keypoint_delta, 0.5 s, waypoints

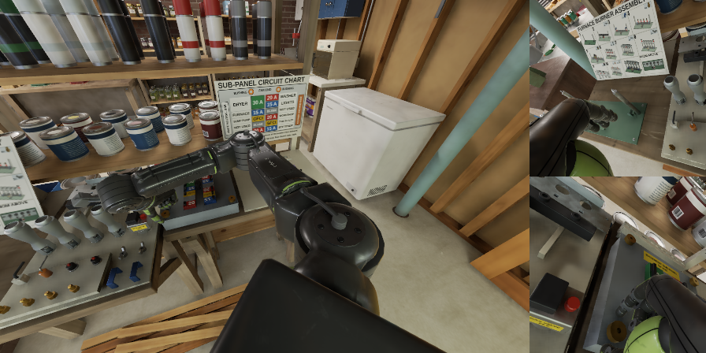R -324 456 354, -1 100 -1, -13 1 99, 21, tips 15 25 124, 14 77 125, 6 44 74, -10 41 66, -22 40 58. L -548 216 60, 0 100 0, 88 0 -48, 96, tips 15 12 123, 21 -106 124, 4 -106 125, -13 -107 122, -28 -104 102. Base. Head -61 40. Camera 1362, 0 64 77, 100 0 0

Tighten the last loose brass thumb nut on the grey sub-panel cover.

R498500500500500504501500495t500501501i501492500m500500500r500501499l500499501 L498501499501499501501499501 B500500501
